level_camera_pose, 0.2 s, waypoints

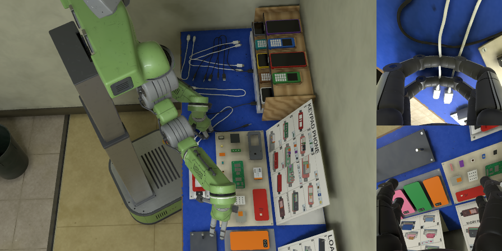R 25 1521 428, 0 100 0, 29 0 96, 126, tips 18 -74 147, 18 74 147, -18 74 147, -18 -74 147. L -55 1725 866, 0 100 0, 82 0 -58, 0, tips 18 6 130, 18 -5 130, -18 -6 130, -18 7 131. Base. Camera 2527, -6 88 46, 100 6 0
R506880357500600500529500596126t500500500i500500500m500500500r500500500 L486931466500600500582500442000t500500500i500500500m500500500r500500500 B500500500

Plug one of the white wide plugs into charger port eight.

L486926466500600500582500442000t500483486i500525479m500526478r500473478
